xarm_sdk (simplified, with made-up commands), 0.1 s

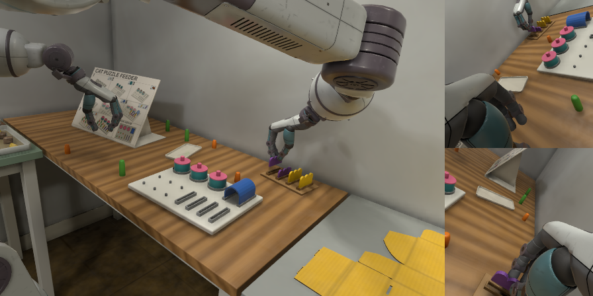R 780 -266 77, 2 6 -100, 32 94 7, 1, tips 22 46 152, 34 67 154, 9 68 154. L 483 277 135, 1 0 -100, -76 65 0, 30, tips 22 -33 153, 34 -83 155, 9 -84 154. Base. Camera -222 -571 473, 83 44 -35, 49 -87 8
right.set_servo_cartesian([779.9, -265.6, 77.3, 176.0, 0.1, 161.1])
right.set_gripper_position(5)
right.move_thumb(21.6, 46.5, 152.0)
right.move_index(33.8, 67.4, 154.1)
right.move_middle(8.9, 67.7, 153.7)
left.set_servo_cartesian([482.6, 277.2, 135.5, -179.8, 0.5, -130.3])
left.set_gripper_position(214)
left.move_thumb(21.8, -32.8, 153.4)
left.move_index(33.7, -82.8, 154.5)
left.move_middle(9.2, -83.7, 154.2)
base.move(0.0, 0.0, 0.0)

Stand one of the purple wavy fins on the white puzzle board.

right.set_servo_cartesian([747.7, -251.9, 102.3, 176.0, 0.1, 162.1])
right.set_gripper_position(0)
right.move_thumb(22.6, 60.5, 148.0)
right.move_index(31.8, 59.4, 151.2)
right.move_middle(8.2, 61.0, 150.4)
left.set_servo_cartesian([481.9, 277.0, 135.5, -179.8, 0.5, -130.3])
left.set_gripper_position(213)
left.move_thumb(21.8, -33.1, 153.3)
left.move_index(33.7, -82.6, 155.1)
left.move_middle(9.2, -83.8, 154.2)
base.move(-0.1, 0.1, 0.0)
